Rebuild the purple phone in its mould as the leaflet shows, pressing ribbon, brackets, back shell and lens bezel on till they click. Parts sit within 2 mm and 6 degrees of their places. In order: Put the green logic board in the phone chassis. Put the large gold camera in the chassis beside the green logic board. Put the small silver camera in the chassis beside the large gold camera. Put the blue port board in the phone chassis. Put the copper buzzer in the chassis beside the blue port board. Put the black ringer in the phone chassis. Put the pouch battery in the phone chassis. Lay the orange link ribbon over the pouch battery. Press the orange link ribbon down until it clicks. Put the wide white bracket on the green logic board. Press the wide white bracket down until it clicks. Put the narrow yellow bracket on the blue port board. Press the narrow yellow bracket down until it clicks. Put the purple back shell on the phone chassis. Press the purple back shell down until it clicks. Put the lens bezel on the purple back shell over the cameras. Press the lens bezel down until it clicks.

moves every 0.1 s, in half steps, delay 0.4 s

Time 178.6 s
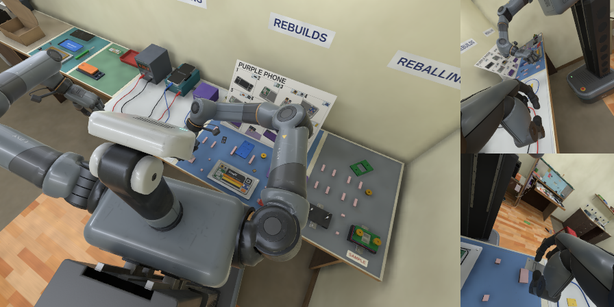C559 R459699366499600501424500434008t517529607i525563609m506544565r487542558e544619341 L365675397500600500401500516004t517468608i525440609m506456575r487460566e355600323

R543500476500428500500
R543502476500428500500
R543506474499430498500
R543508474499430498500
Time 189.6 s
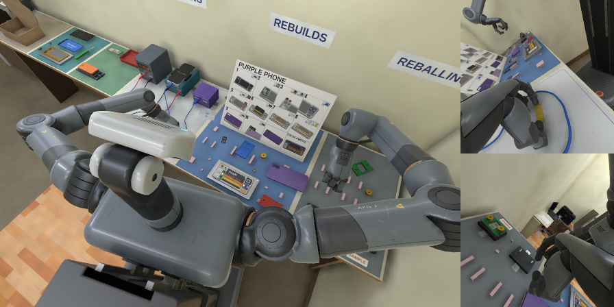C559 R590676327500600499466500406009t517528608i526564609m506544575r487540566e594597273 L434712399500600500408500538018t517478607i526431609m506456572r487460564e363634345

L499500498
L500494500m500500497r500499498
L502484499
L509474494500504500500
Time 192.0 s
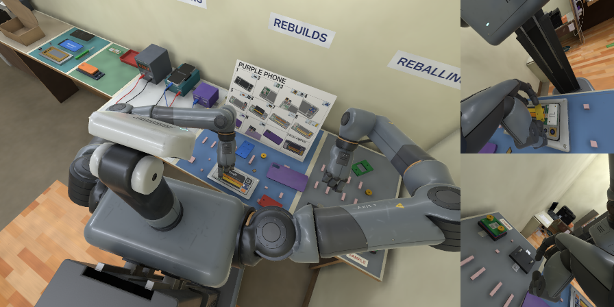C559 R590676327500600499466500406009t517528608i526564609m506544575r487540566e594597273 L498699349500600500497500600018t517477607i526430609m506456566r487459559e410647370

L543522466499522498500
L522518482499512498500
L507512494
L500508500
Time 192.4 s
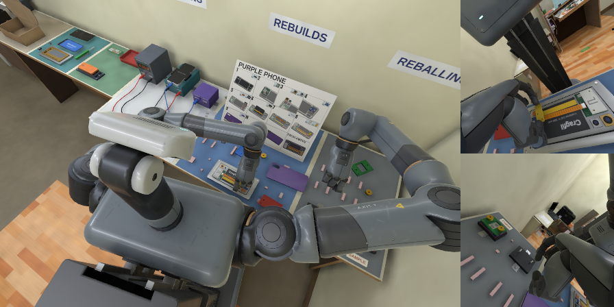C559 R591676327500600499466500406009t517528608i526564609m506544575r487540566e594597273 L515703336499600500528500596018t517477607i526430609m506456566r487459559e437649368

L499504498
hold
hold
hold
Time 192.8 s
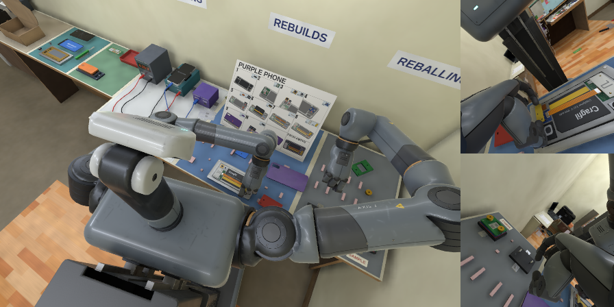C559 R590676327500600499466500406009t517528608i526564609m506544575r487540566e594597273 L520706333500600500536500593018t517477607i526430609m506456566r487459559e446651364

L498502501
L499506498
L499508498
L499506498
L500504500
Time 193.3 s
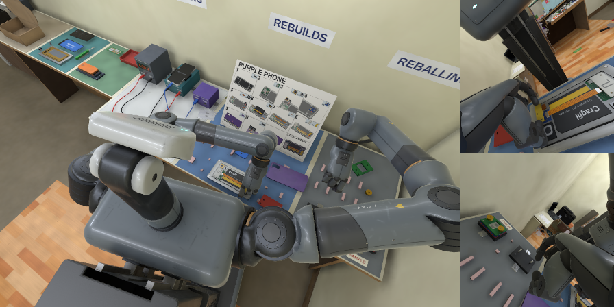C559 R590676327500600499466500406009t517528608i526564609m506544575r487540566e594597273 L520706332500600500535500593018t517477607i526430609m506456566r487459559e446651364

hold
hold
hold
hold
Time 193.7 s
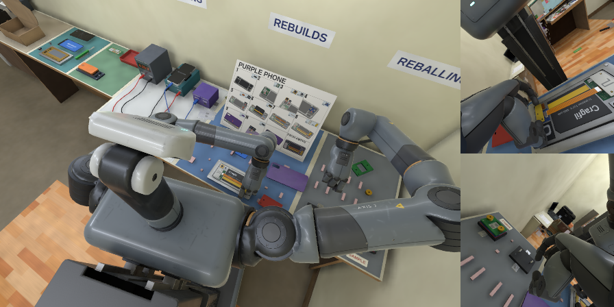C559 R590676327500600499466499406009t517528608i526564609m506544575r487540566e594597273 L520708332500600500536500593018t517477607i526430609m506456566r487459559e445652364

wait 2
Lt500499500i500503499
L500498500t501500500i500501500
Lt500501500i500499500
Lt500502500i500498500
L498496501t499503500i500497500
L498494501t500502500m500500504r500501503
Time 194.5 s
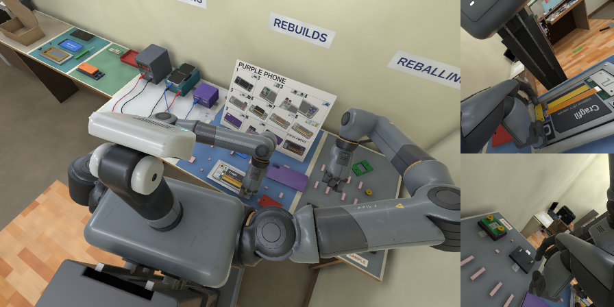C559 R590676327500600499466500406009t517528608i526564609m506544575r487540566e594597273 L520708332500600500535500593018t517477607i526430609m506456566r487459559e446652364

Lm500500506r500501505
Lm500500506r500501506
Lm500500505r500500505
Lm500500504
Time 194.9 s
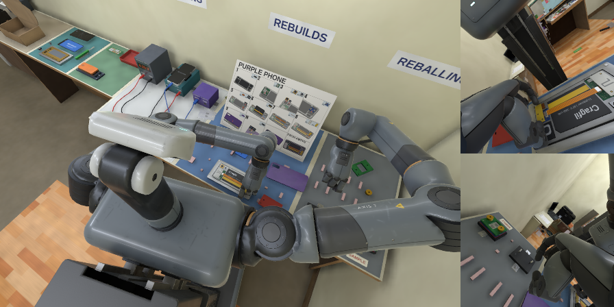C559 R590676327500600499466499406009t517528608i526564609m506544575r487540566e594597273 L520707332500600500535500594020t517479608i526429609m506456566r487459559e445652364

Lt500497500i500503500r500500502
L499498498t500495500i500505500
L499496498
Li500505500
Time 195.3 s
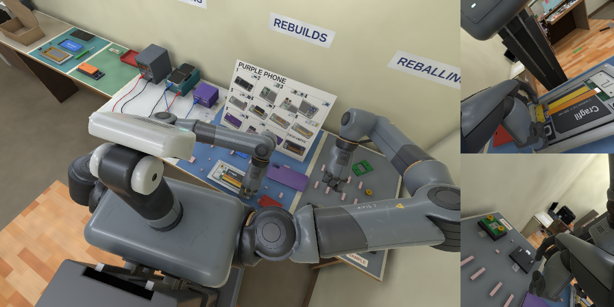C559 R590676327500600499466500406009t517528608i526564609m506544575r487540566e594597273 L520707332500600500535500594022t517480608i526428609m506456572r487460564e445651364

L500498500t500498500i500505500
Li500505500
Lt500498500i500505500
Lt500497500i500505500
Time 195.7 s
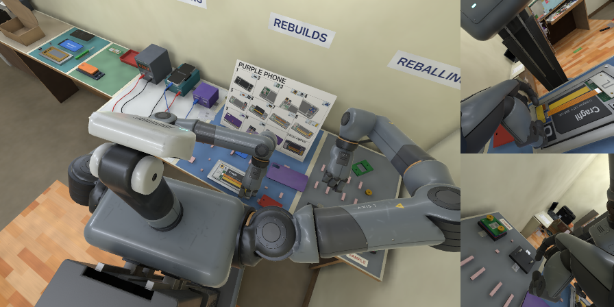C559 R590676327500600499466500406009t517528608i526564609m506544575r487540566e594597273 L520707332500600500535500593016t517476608i526432609m506456575r487460566e445651364

Lt500496500i500505500
L499500498t500496500i500505500
Lt500496500i500505500
Lt500497500i500505500
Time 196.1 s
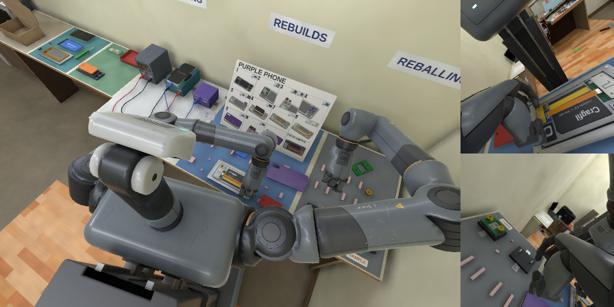C559 R590676327500600499466500406009t517528608i526564609m506544575r487540566e594597273 L520706332500600500535500594011t517474608i525437609m506456575r487460566e445651364

Lt500497500i500505500
L500502500t500496500i500505500
L500504500t500495500
L500508500t500495500
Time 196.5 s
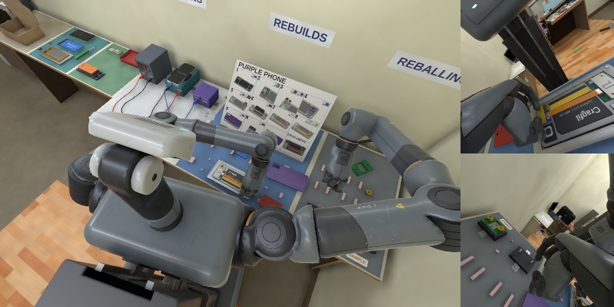C559 R590676327500600499466500406009t517528608i526564609m506544575r487540566e594597273 L520706332500600500535500593003t517470608i525443609m506456575r487460566e445651364

L499512498t500495500
L499514498t500495500e500498500
L500516500
L500520500
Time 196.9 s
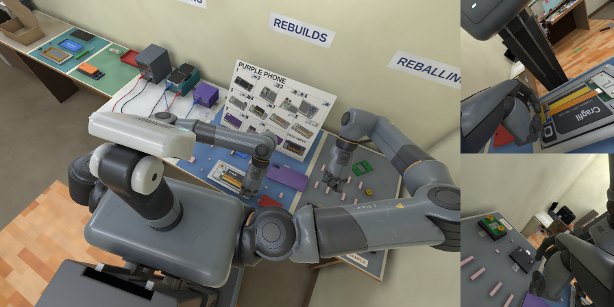C559 R590676327500600499466500406009t517528608i526564609m506544575r487540566e594597273 L520707332500600500535500594000t517466608i524449609m506456575r487460566e445651364

L500524500t500497501
L500526500
L500526500
hold
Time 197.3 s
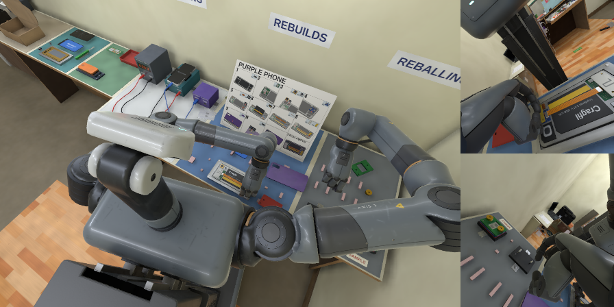C559 R590676327500600500466500406009t517528608i526564609m506544575r487540566e594597273 L520708332500600500536500593000t517461607i524450608m506456575r487460566e446651364

L500526500
hold
Lt500502501i500500501
Rt500497500i500502500 L500522500t500501500i500501500m500500499r500500499
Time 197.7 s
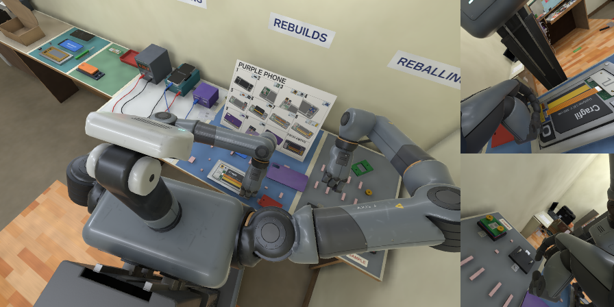C559 R590676327500600500466500406009t517528608i526564609m506544575r487540566e594597273 L520708332500600501536499593000t517461606i524449608m506456575r487460566e446651364

R496506507500502500500t500492500i501508500 L500500500t500503501i500497501
R485512514t500488501i501513500 L497474503498498501500t500507502i501490502r500499500
R471522522500504500500t500484507i501517507 L486456516500492500500t500509502i501487502m500500501r500500501
R456528528502506499500t500486509i501514510 L469450533500482500500t500508501i501489501
R445536535503508497500t500490508 L451454550499474498500
R438542541505512497500i500504504 L438458564500470500500
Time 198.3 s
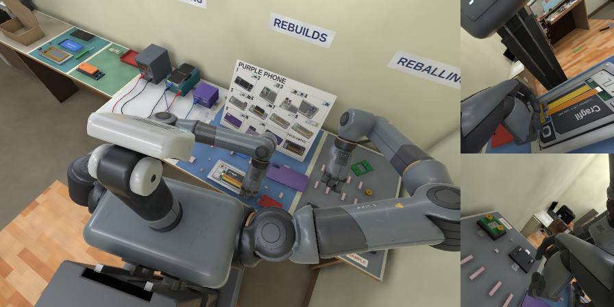C559 R589677328500600500465500406016t517524608i526569609m506544575r487540566e594597274 L520708332500600500535500594000t517463606i524448608m506456574r487460566e446651364

R438548541506514498500t500498502i500501501 L435464569498468501500
R440550538508516498500 L436466571498466501500e407478514
R442554538508516498500 L434468571501466502500
R445554535508516498500 L433470569501468502500
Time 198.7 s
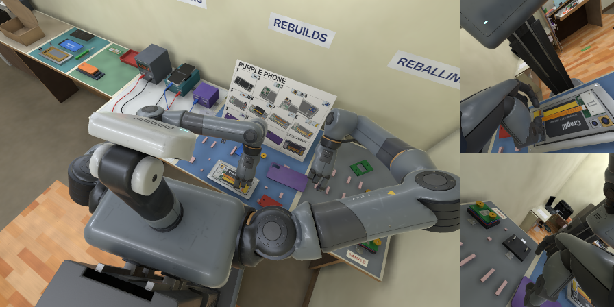C559 R580684335502600501461501408040t517508617i527585619m506544575r487540566e593598281 L512697340501600500521499598009t517471608i526436609m506456575r487460567e436648368

R458548528506512498500 L434472571498468501500
R473538517504508499500 L434474571498470501500
R487526507 L432476572501470502500
R497514503502502501500 L432476572501472502500e434472484
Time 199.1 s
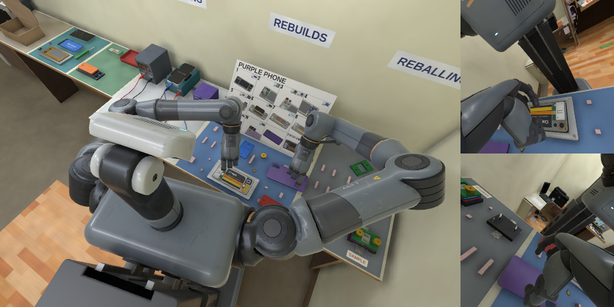C559 R566696344504600505450506413042t517507618i527586619m506544575r487540566e592602292 L497690356500600500496500600009t517472608i526436609m506456575r487460567e415644371

R500506500 L434476571501474502500e442468484
L432480573501474502500
L432482572500474500500
L432482573500476500500
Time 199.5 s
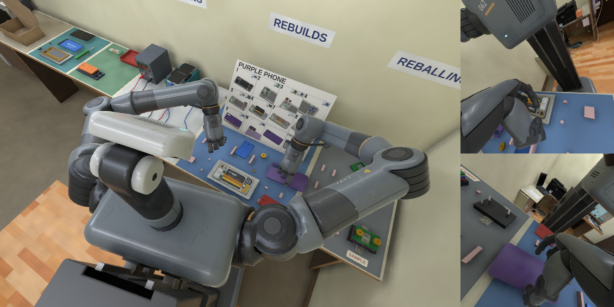C559 R561703347505600507446508416042t517507618i527586619m506544575r487540566e591605299 L482684371500600500473500596009t517472608i526436609m506456575r487460567e398640369

L430486574501480502500
L434488571501484502500
L443492560500488500500
L454496547
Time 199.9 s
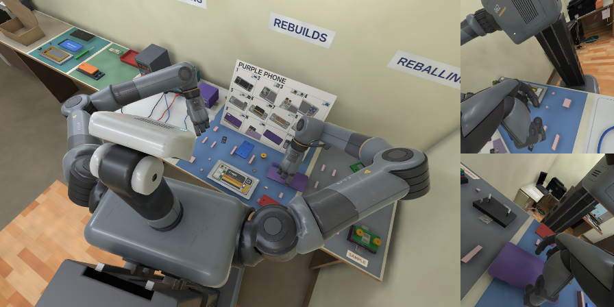C559 R561704347504600507446508416042t517507618i527586619m506544575r487540566e591606298 L468679387501600500454500589009t517472608i526436609m506456575r487460567e386634365

L467498533501496502500
L481498522
L490498511
hold
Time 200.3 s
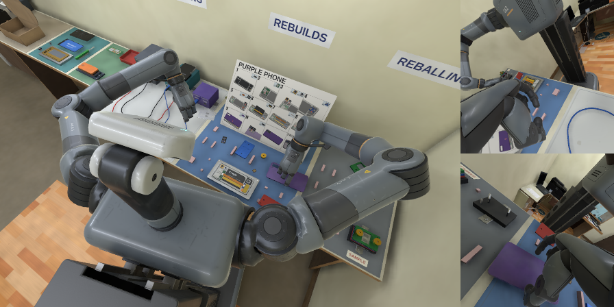C559 R561704347504600507446508416042t517507618i527586619m506544575r487540566e591606298 L454677401500600499445501583009t517472608i526436609m506456575r487460567e382632363

hold
hold
R498506501
R498512501502500499500
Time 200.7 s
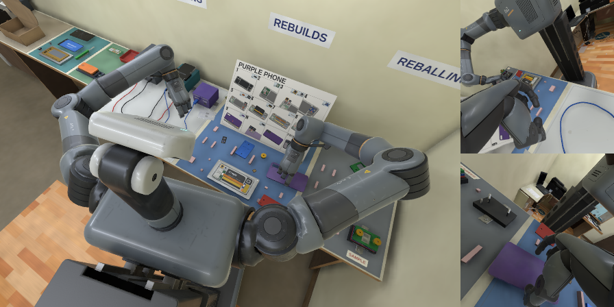C559 R561704347504600507446508416042t517507618i527586619m506544575r487540566e591606298 L450676406500600500444500583009t517472608i526436609m506456575r487460567e382632363

R500514500
R500512500
R500510500
hold
R500502500
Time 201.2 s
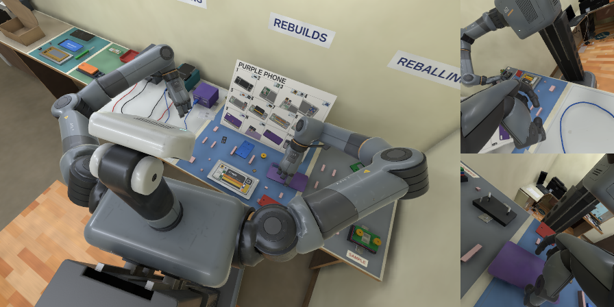C559 R561705347504600508446509417042t517507618i527586619m506544575r487540566e591606299 L450676405500600500444500583009t517472608i526436609m506456575r487460567e382632363

hold
R500502500
hold
Rt500502496i500497496
Rt500505493i499495493
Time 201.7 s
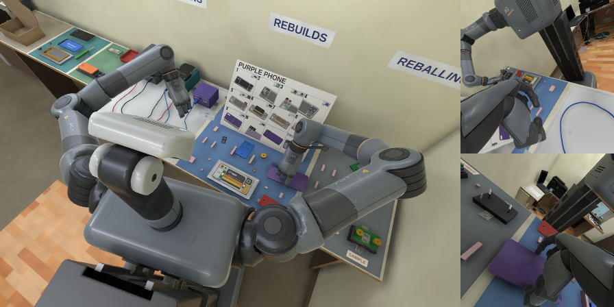C559 R561707347504600508446509417042t517507618i527586619m506544575r487540566e591607299 L450677405500600500444500583009t517472608i526436609m506456575r487460567e382632363

Ri500495493
Rt500502501i499497501
Rt500504503i499492503m500500498r500500498
Rt501504503i499491503m500500497r500500497
Rt501507499i499492498
R500502500m500500497r500500497
Rm500500497r500500497
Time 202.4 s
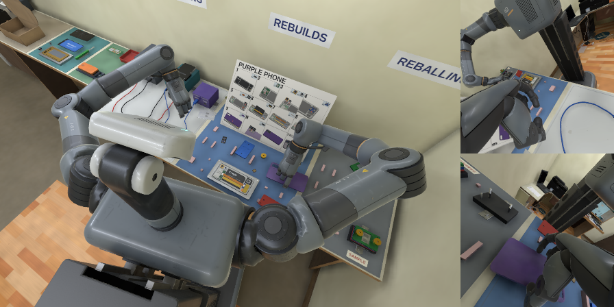C559 R561707347504600508446509417041t517508613i528587614m506544575r487540566e591607300 L450677405500600500444500583009t517472608i526436609m506456575r487460567e382632363

R500502500m500500497
R500504500t501505498m500500497r500500497
hold
Rm500500497r500501498
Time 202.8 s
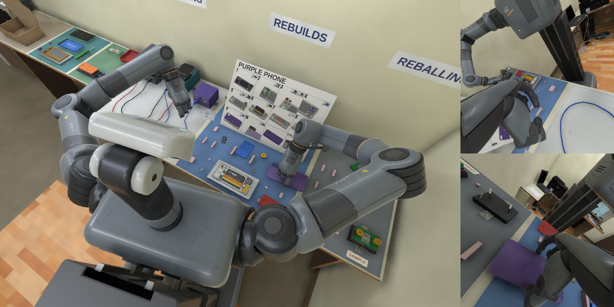C559 R561707347504600508446509417040t517508616i527585616m506544571r487540563e591607300 L450676405500600500444500583009t517472608i526436609m506456575r487460567e382632363

hold
hold
R499494498
R498486499
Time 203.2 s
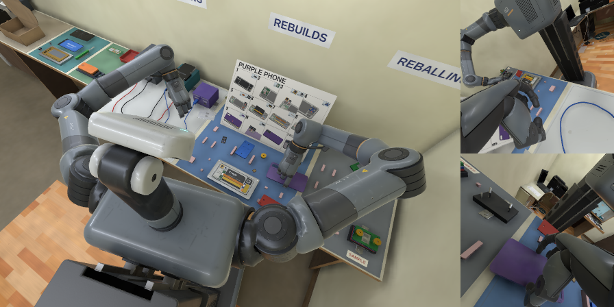C559 R561707347504600509446510417040t517509615i527587616m506544568r487540560e591607300 L450676405500600500444500583009t517472608i526436609m506456575r487460567e382632363

R490476501
R479472499500502500500
R458472498498502501500
R439476497496502501500
